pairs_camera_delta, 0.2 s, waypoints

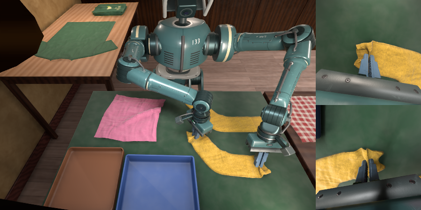R 164 131 742, 4 69 72, -47 -63 62, 6. L 379 220 644, 2 90 44, -100 -2 8, 4. Base. Camera 1448, -3 -69 -73

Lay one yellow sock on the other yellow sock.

R: position x=+0 y=-8 z=-6 rotation rx=+0.0 ry=+0.1 rz=+0.5 grip=+2 | L: position x=+0 y=-8 z=-6 rotation rx=+0.0 ry=+0.1 rz=+0.1 grip=+1 | base forward=+0 left=+0 turn_left=+0.0
